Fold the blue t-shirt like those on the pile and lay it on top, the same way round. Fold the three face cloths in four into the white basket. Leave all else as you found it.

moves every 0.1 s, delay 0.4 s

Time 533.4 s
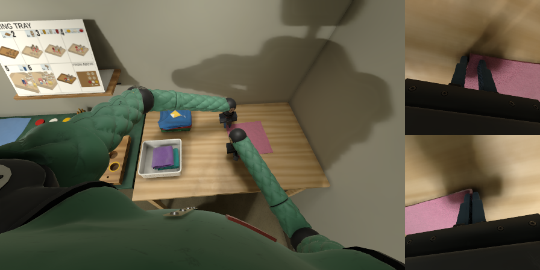C557 R551721356513599501401513495002e596677241 L544724413509600501599491511021e434614366

L502499499500500500496
L502500499
L503500499500500500497
hold
L502501499
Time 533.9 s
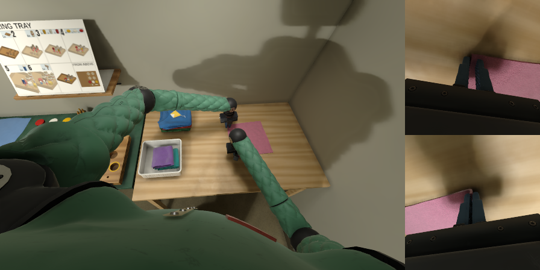C557 R551721356513599501401513495002e596677241 L545724413509600501599491511009e435614366

hold
hold
L500501498501500500490
hold
hold
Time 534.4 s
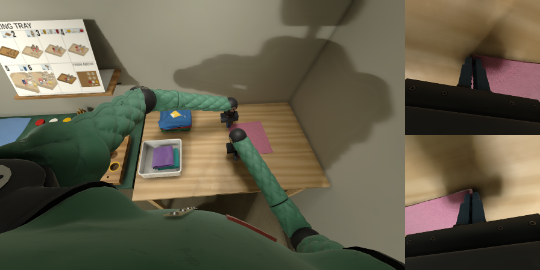C557 R551721356513599501401513495002e596677241 L546723413509600501599491511005e436614366

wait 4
R496498497500499500500 L495498496e502499501
R491497494500498500500 L491495494500500499500
R485496492 L487493493
R482495490500499499500 L484491490500500499500
R480496488500499499500 L480492489500500498500
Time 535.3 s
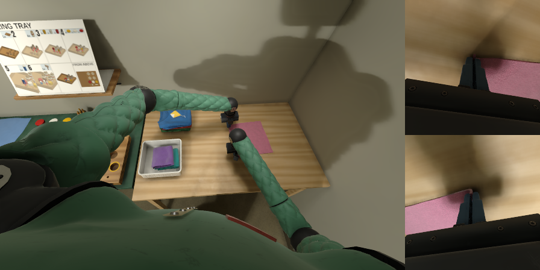C557 R551721356512599501401513494002e596677241 L546723413509600501599491511003e435613366

R477497487 L477495488
R477498487500499500500 L477497487
R478497488500499499500e491501503 L477497487500500499500
R479497488 L477497487
R479496488500499500500 L477497487500500499500
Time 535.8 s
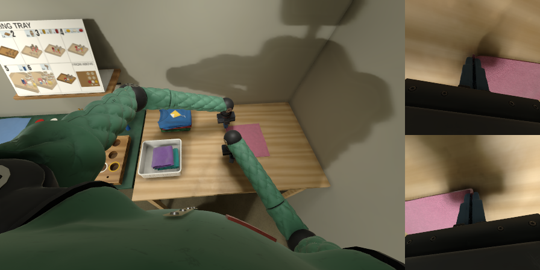C557 R541720351513599501401513492002e592679239 L537720408512599502599488511003e422612366

R479496487 L478496487500500499500
R478495487500499500500 L477495487500500499500
R479494487 L478494486e480495496
R480493488500499500500 L479493487e482494497
R481492489 L480492488
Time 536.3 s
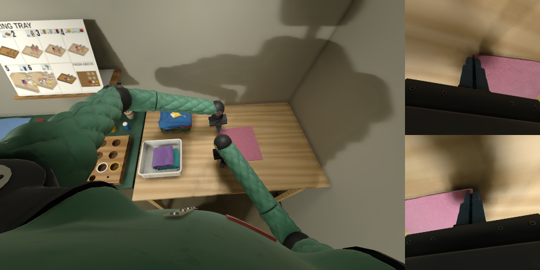C557 R529719345514599501401514491002e587680237 L524719402513599502598487511003e407610363

R483492490500499500500 L483492489
R488494492 L488493492
R492496494 L491494494
R496497496
L500498498
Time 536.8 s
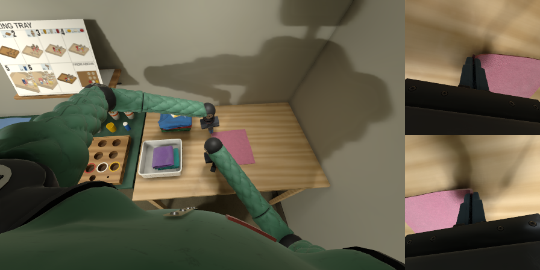C557 R518715339514599502402514490002e582681236 L513716396514599502598486511003e395607361

hold
hold
hold
R501495499 L500495499500500501500
R502490499500500502500 L501490499500500502500
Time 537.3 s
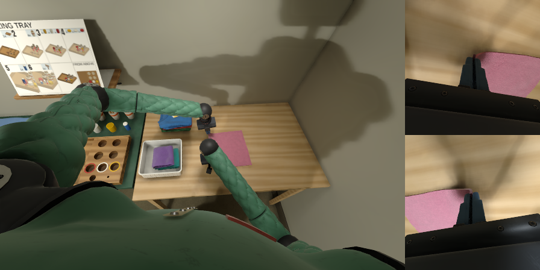C557 R515714337514599502402514489002e580682235 L510714394514599502598486511003e393606360

R504486499500500503500 L504486500500500503500
R507485500499500504500 L507484500499500504500
R511483500499499504500 L512482500499500504500
R516482501500500504500 L516482500500500505500
R519483501500500505500 L520483501500500505500
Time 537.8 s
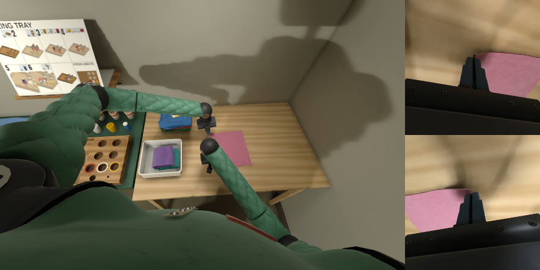C557 R516712337512599502401512489002e581682235 L510712394512599502599488511003e393604361

R523485502499500505500 L523484502499500505500
R526488502499500505500 L526487502499500505500e533496512
R529490502499500505500 L529488502500500505500e537496512
R531492502500500505500 L530492503500500505500e540500510
R533494503500500505500 L532495503500501505500e543502508
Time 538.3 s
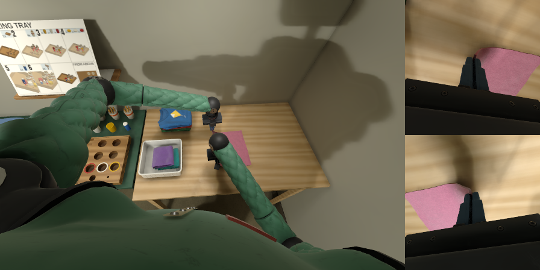C557 R523703338504600501401504489002e586681234 L518703395504600500599496511003e403601366

R533498503500500504500 L533497503500501505500e544503506
R534501503500500504500 L534500503500500505500e547505504
R533504503499500505500 L532504502500500505500e547506502
R533507504499500505500 L532506502500500505500e549507500
R530510503500500505500 L530509503500500505500e548508498
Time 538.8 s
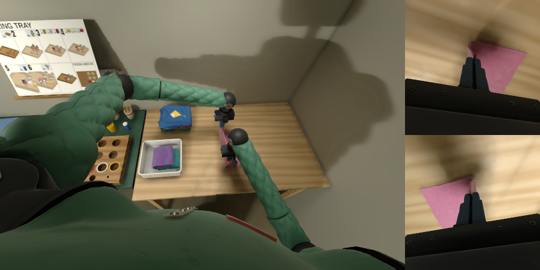C557 R539699340495600500401495489002e595679230 L534699397495600499599505510003e424600372

R528512502500500505500 L529512502500500504500e548510495
R526514502500501504500 L525514502500500504500
R522516502500501504500 L522516502500500505500
R518519502499500505500 L518519502500500505500
R515519502499500505500 L514519501500500504500
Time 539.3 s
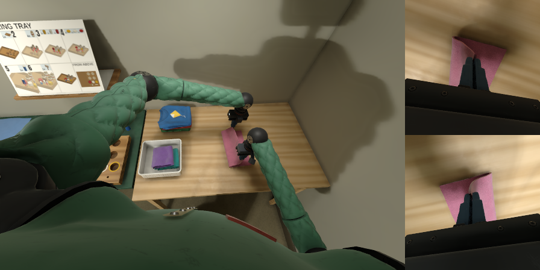C557 R557703342486599499402485489002e603676225 L551703399485599498598515510003e446603371

R510519501500500504500 L509519501500500504500
R506518500500500503500 L506517500500501504500
R502514499500500503500 L503512499500501503500
R500509499 L500508499500500502500
R498504499500500501500 L499504499
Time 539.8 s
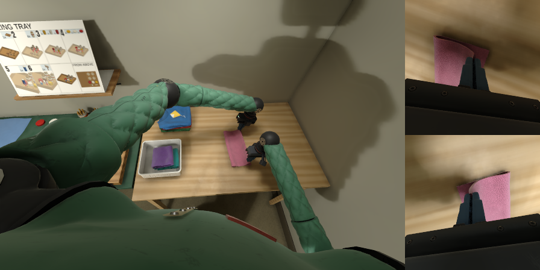C557 R568714344477597497403477490002e606675222 L562714400477597497597523510003e465609366

hold
hold
hold
hold
hold
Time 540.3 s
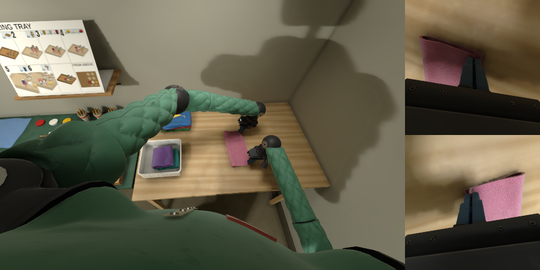C557 R569720344473596497404473490002e605676221 L563720400473596497596527509003e470612364

R498498500
L498498500
hold
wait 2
R496498499500500500511 L496498498500500500510
R494497499500500500522 L494497498500500500521
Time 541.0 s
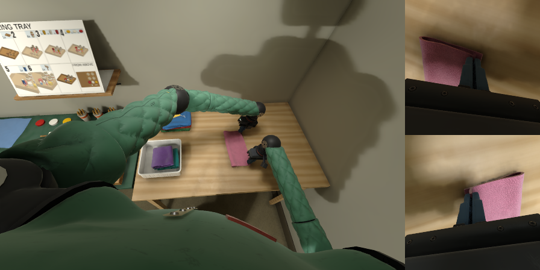C557 R569720344473596497404473490002e605676221 L563720400473596497596527509003e470612364

R493497499 L493496499
R494497498 L494496499
R498498499 L499498499
R504498500 L504498499
R508497500 L507497499
R510496500 L509496500e519499496
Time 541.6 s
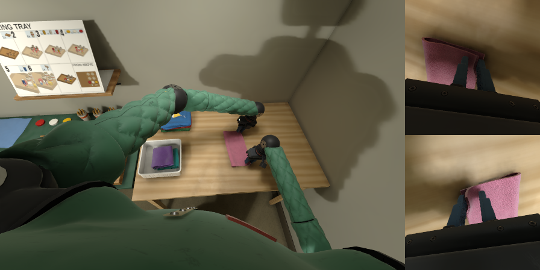C557 R566720344473596497404473490024e604676221 L561720400473596497596527509024e467611364

R511495501 L511494501
R512492501 L512490501500500499503
R510486500500500498500 L511477500501497494500
R507481500501500496500 L508466500502494490500
R505480500501499496500 L502472500502490492500
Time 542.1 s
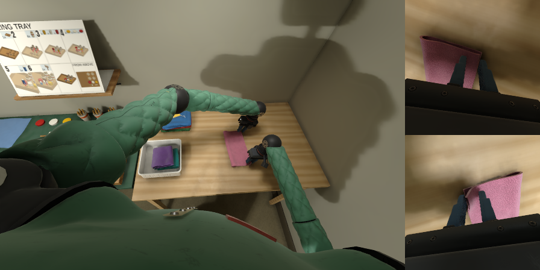C557 R570719344473596497404473490024e607675221 L564719401473596497596528509024e472610364

R506482500500499496503 L498485499501486496500
R508484502500499496500 L496491499500484498500e497501500
R510488502500500496500 L495492500500484498500
R511490504501500497500 L493493500501484498500
R512490506501500497500 L491494500501484499503
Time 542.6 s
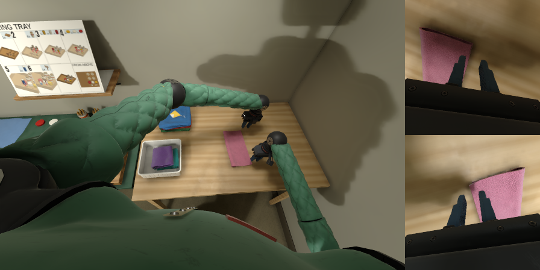C557 R575711344478597498403478489024e611673223 L569707401483599497596517521027e464607367

R512490508500500496500 L491494500501484499500
R512491510500500496500 L490494499501484498500
R513492511501500496500 L489496500501484498500
R515493512501500496500 L491496500500484499500
R515493513500500497500 L492497500500484499500e495503498
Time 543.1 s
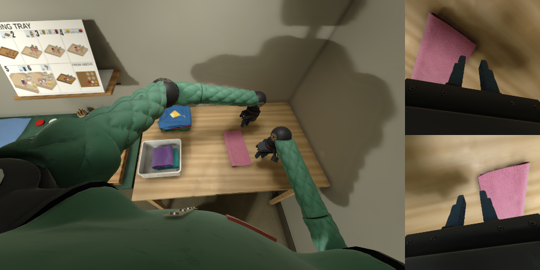C557 R581705347484599498402484489027e615671226 L566704401488599494586514550027e457607368

R515493513500500497503 L492498499501484499500e495503499
R515493513501500496500 L492498499500484499500e496505498
R514493512501500496500 L492499499499484500500
R514492513501500496500 L491500499499484500500
R513493512500500497500 L492500499499485500500
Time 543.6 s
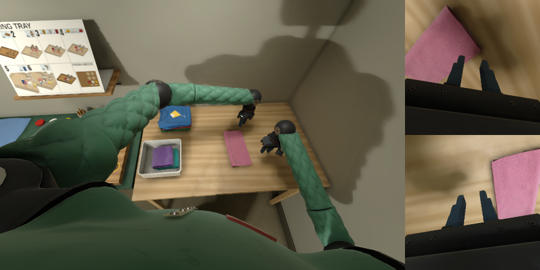C557 R590702354491600499401491489027e620668233 L561703402493599492566511574030e450609368

R513493511500500497500 L492500500499484500500
R513493511501500497505 L492501499499483500500
R513493511501500496500 L492503498499484500500
R513493511500500496500 L492502499499485500503
R514492511500500497500 L492502499499484500500
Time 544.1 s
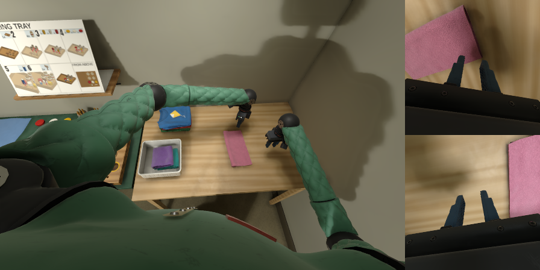C557 R598699361497600499401497489030e624665239 L558703401496599489541512591030e445612367

R513493511501500497504 L492504499499484500500e500505497
R512494511501500497500 L492504499499485501500
R510495509500500497500 L493503499499487501500
R507496506 L494503498499490500500
R505495505501500499500 L496501499500493500500
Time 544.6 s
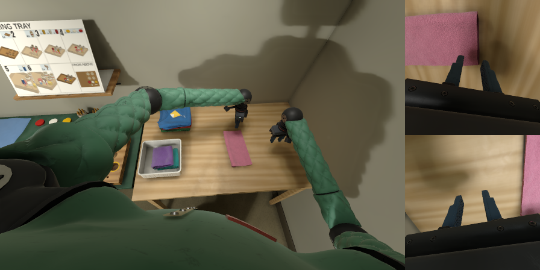C557 R606696367503600500401503489039e627662245 L554706401499599486511514598033e440615365

R502497502501500499500 L498500500500497500500
L499499499
hold
R499498499
L498499499
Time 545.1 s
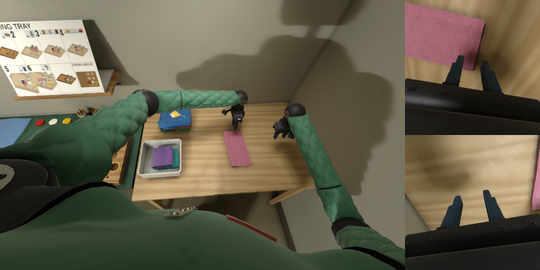C557 R611694372507600501401507489039e629660248 L551708401501599485491515598033e437617364

L498502498
L498506497
L499511497500499500500
L499514497
L498516497500499499500
L498516498
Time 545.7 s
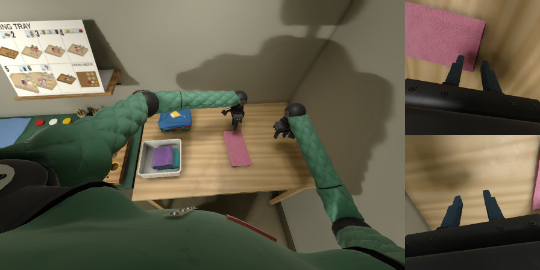C557 R612694372507600501401507489039e629660248 L551709401501599484491516598033e437618363

L498516498
L499514499
L498512500
L499507499500500500495
L500502498
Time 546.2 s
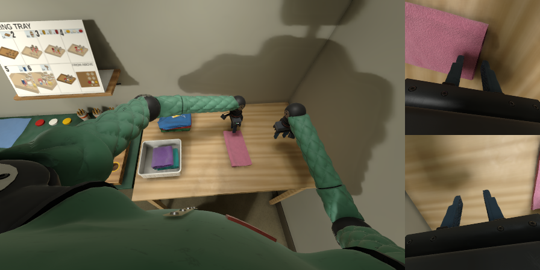C557 R612694372507600501401507489039e629660248 L551718400502599484490516598033e439623361

L500499497500500500491
L499499497499500500500
L499499497499500500495
L499499497499500500500e509499501
L499499497499500500496
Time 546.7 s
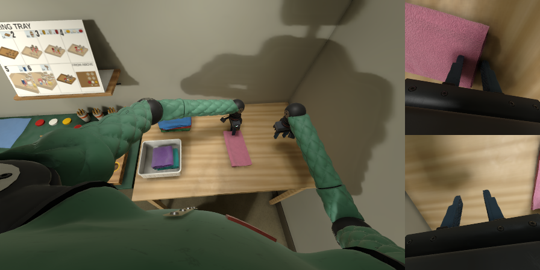C557 R611694372507600501401507489039e628660248 L551723400502599484490516598024e441625359

L499498497
L499498497499500499495
L499499497
L499499497499500500497
L500499497499500500500
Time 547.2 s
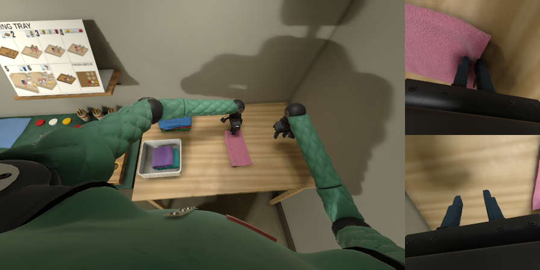C557 R612694372507600501401507489039e629660248 L551723398502598482489518598016e441624360

L500499497499500500500
hold
hold
L499500499500500500495
hold
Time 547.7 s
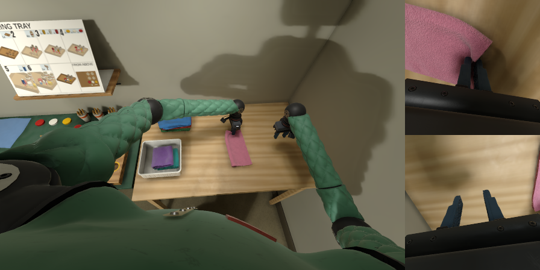C557 R612694372507600501401507489039e629660248 L551723397502598480490520597008e441624360

hold
hold
hold
hold
L498494499501499500500
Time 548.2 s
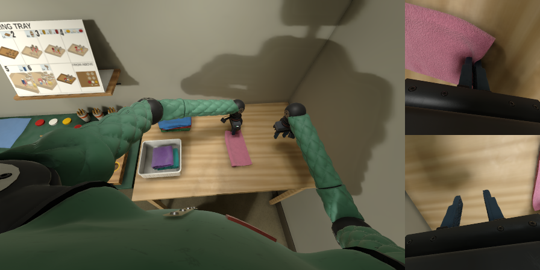C557 R612694372507600501401507489039e629660248 L551723397502598480490521597005e441624360

L499489498502499500500
L499483496504500500500
L499479493505500500500
L499477490505500501500
L501478486505500501500
L502478484506500501500
L501480481506500501500e497493504
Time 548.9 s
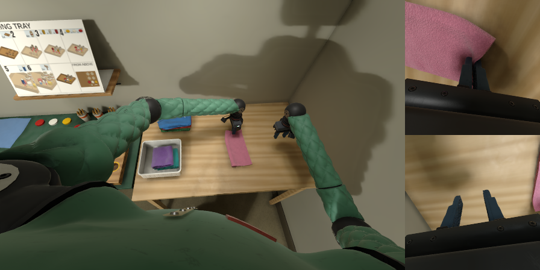C557 R611694372507600501401507489039e628660248 L551718396502599484489516598004e436622361

L502482477506500501500e498494503
L502484475506500501500e500497502
L502487473506500501500e501499500
L502489471506500500500e502501499
L502491469506500500500
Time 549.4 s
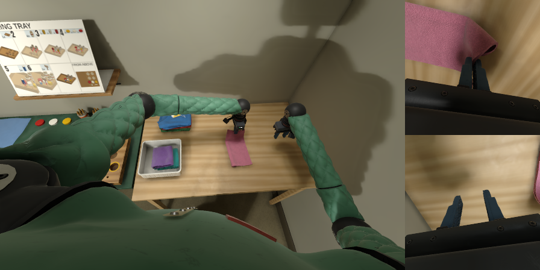C557 R612694372507600501401507489039e629660248 L552707388501600495489505599004e432618363

L502495469506500501500
L503498469506500501500
L503500469506500501500
L503503471506500501500
L503505471507500501500
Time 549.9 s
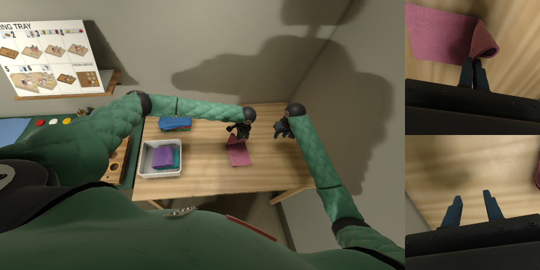C557 R612694372507600501401507489039e629660248 L554701372500600507489493599004e431619363

L502508473507500501500e512508496
L501511474506500501500
L502513477506500500500
L502514479506500500500
L501515483506500501500
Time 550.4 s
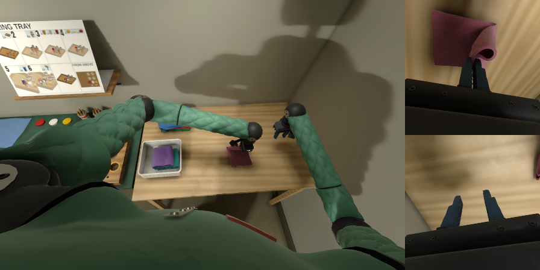C557 R612694372507600501401507489039e628661248 L556703356498598519489481598004e435623361

L500517486506500501500
L500517490506500500500
L500515494506500500500
L499512496504500500500
L499509498503500501500e507502499
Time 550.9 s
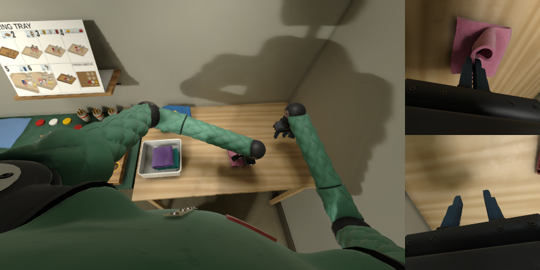C557 R611694372507600501401507489039e628660249 L557712345497595530489470595004e440630356

hold
hold
L499499499
hold
hold
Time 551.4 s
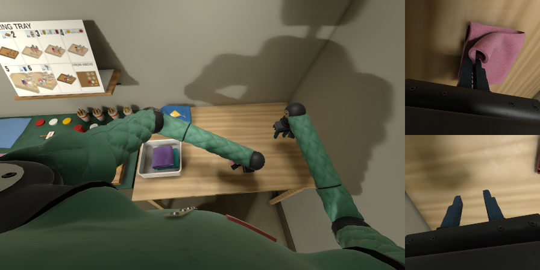C557 R611694372507600501401507489039e628660249 L557719343496593537490463592004e443632355

hold
L499499497495500499510
L499500495491500498518
L499500495489500498500
L499499494489500499512
L500498493490500499500
L500498492491500499500
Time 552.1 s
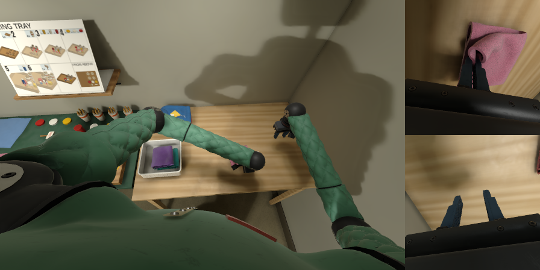C557 R611694372507600501401507489039e628660249 L557719343496595532489467594005e441632354

L500498491493500499500
L500497490495500499500
L500496489496501499500
L500494488497500499500e503499500
L500491487498500500500
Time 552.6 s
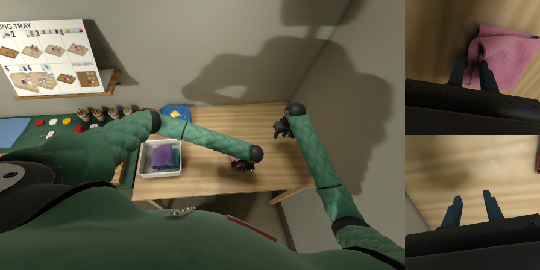C557 R611694372507600501401507489039e628660249 L558719339498599514489486598026e438634353

L501487489498500500504
L500482492497500499500
L499478498496500499507
L498475509494500499500
L496475521493500500503
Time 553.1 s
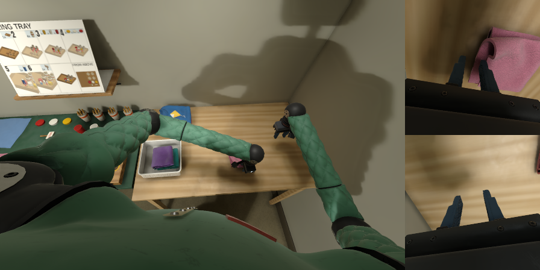C557 R612694372507600501401507489039e628660249 L558716333499600508489492599026e438634353

L495477528493500499500
L495483527493500499500
L495489528494500499500
L496492529494500499504e497490507
L496498528493500499500e500492506
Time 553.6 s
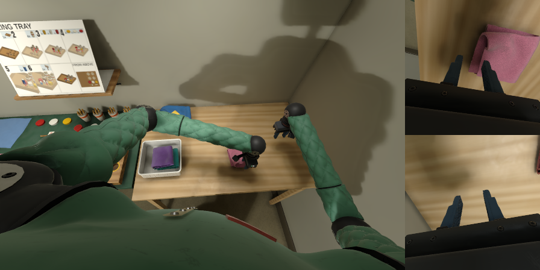C557 R611694372507600501401507489039e628660249 L558704338500600498489502599036e434628357

L496501529493500499500
L495504528494500499500
L495505526494500499503
L496505520496500500500
L497504513497500500500
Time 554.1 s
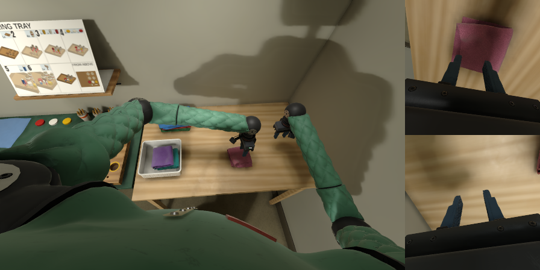C557 R612694372507600501401507489039e629660249 L556701354502599485489516598040e431624360

L498502506
hold
hold
hold
L499502499501499500500
